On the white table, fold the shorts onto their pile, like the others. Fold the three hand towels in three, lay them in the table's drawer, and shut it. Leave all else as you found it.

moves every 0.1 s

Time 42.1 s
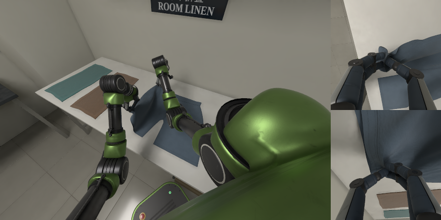C550 R496640433485599508453500412000t500497640i512506644m488509644e521622338 L457625359485599508564504577000t500507641i512491644m488491644e454625275 E465550

hold
hold
R500498499501500500500
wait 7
L500499499501500500500
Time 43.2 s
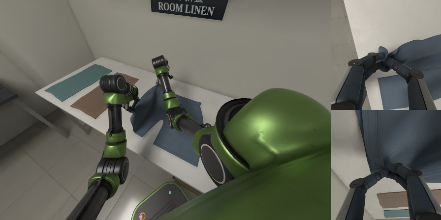C550 R496640433485598508453500412000t500497640i512506644m488509644e521622338 L457625359485599507564504577000t500507641i512491644m488491644e454625275 E465550

B495497500
B485493500
B473487500
B463482500
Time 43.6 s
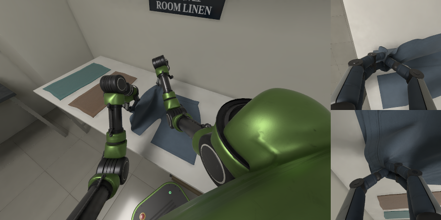C550 R497640432485599508453500412000t500497640i512506644m488509644e521622338 L458625358485599508564503577000t500507641i512491644m488491644e454625275 E465550

B454477500
B447473500
B443471500
L499499499 B440470500
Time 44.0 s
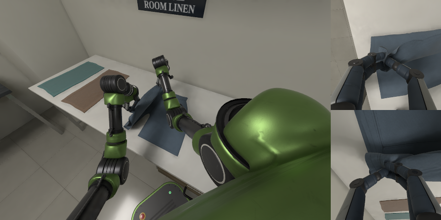C550 R496640433485598509453500412000t500497640i512506644m488509644e518622340 L457625359485598508564504577000t500507641i512491644m488491644e451626277 E465550

B439470500
B441470501
B444472501
B449475500
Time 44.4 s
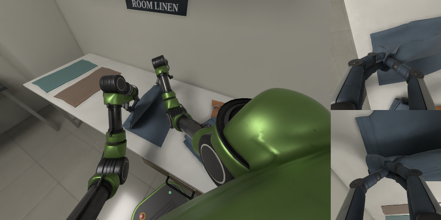C550 R496640433485598509453500412000t500497640i512506644m488509644e517622340 L456625359485598508564503577000t500507641i512491644m488491644e451626277 E465550

B457478499
B466483500
B476488500
B487494500
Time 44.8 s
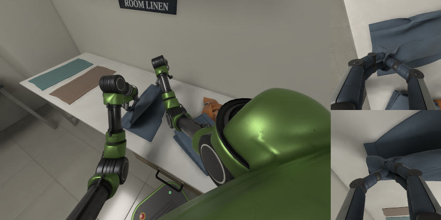C550 R495640433484598509453500412000t500497640i512506644m488509644e519622339 L456625359485598508564504577000t500507641i512491644m488491644e452626276 E465550

hold
hold
hold
hold
